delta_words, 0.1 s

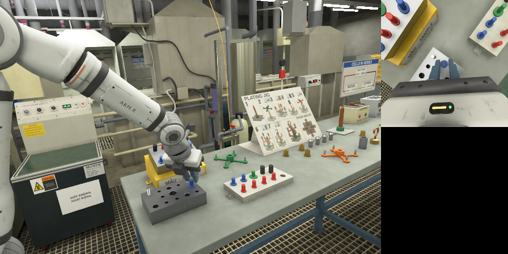R -27 339 623, 18 88 43, 92 1 -40, 20. Base. Camera 415, -2 26 96, 100 9 0

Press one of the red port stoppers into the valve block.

R right 31 up 19 away 5 cw 1 B500500500
